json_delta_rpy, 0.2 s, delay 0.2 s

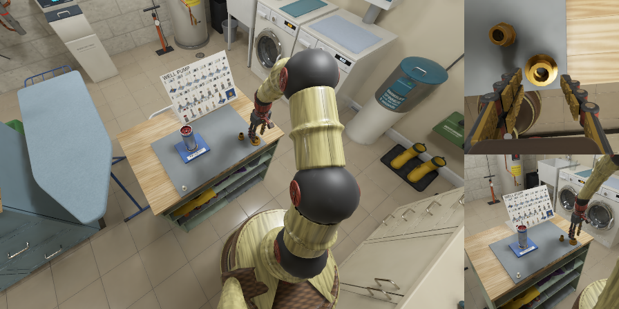R 612 -69 892, 1 0 -100, 37 -93 1, 55. Camera 44 178 1733, 48 -9 -87, -19 -98 0

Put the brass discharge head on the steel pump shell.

{"arm": {"position": {"x": 1.2, "y": 0.9, "z": -12.1}}}
